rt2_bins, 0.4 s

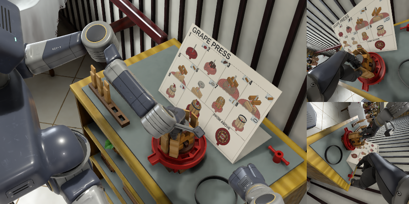R 466 -459 238, 57 1 -82, -3 100 0, 29, tips 15 16 125, 15 77 125, 6 43 74, -10 41 66, -21 39 60. L 439 -173 184, 4 3 -100, -82 -57 -5, 2, tips 16 -39 124, 24 -56 125, 7 -56 125, -10 -43 56, -22 -42 51. Base. Camera -27 -725 1143, 38 55 -75, 82 -57 0

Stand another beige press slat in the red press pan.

0 128 128 128 128 128 128 178 128 128 128 128 128 128 128 128 128 128 128 128 128 128 128 128 128 125 128 128 128 255 128 128 128 128 128 128 128 128 128 128 128 128 128 128 128 128 128 128
